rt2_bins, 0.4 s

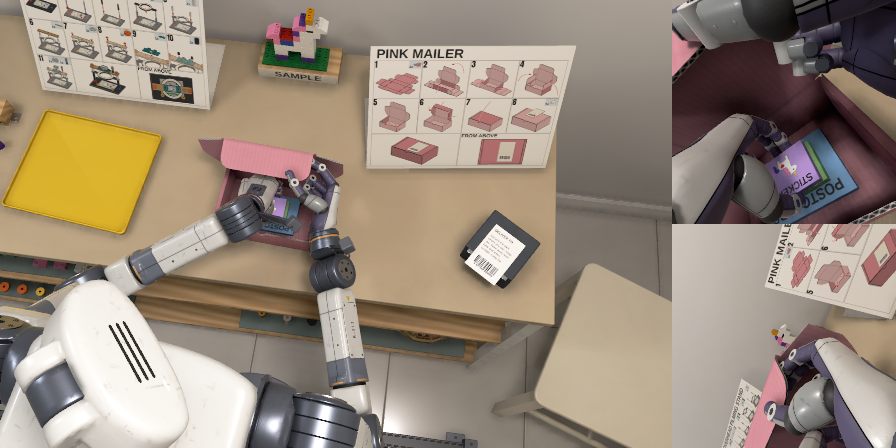R 564 -56 188, 46 84 30, 89 -42 -19, 24, tips 19 27 125, 24 67 126, 6 63 124, -9 40 65, -21 40 58. L 530 7 40, 3 0 -100, -100 -3 -3, 49, tips 15 -12 124, 24 -76 125, 6 -76 125, -10 -43 56, -22 -42 51. Base. Camera 48 -254 1330, 34 8 -94, 23 -97 0

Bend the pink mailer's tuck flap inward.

0 120 113 118 130 100 127 192 128 128 128 128 128 128 128 129 128 128 128 128 128 128 128 128 128 128 128 128 128 163 128 128 128 128 128 128 128 128 128 128 128 128 128 128 128 128 128 128
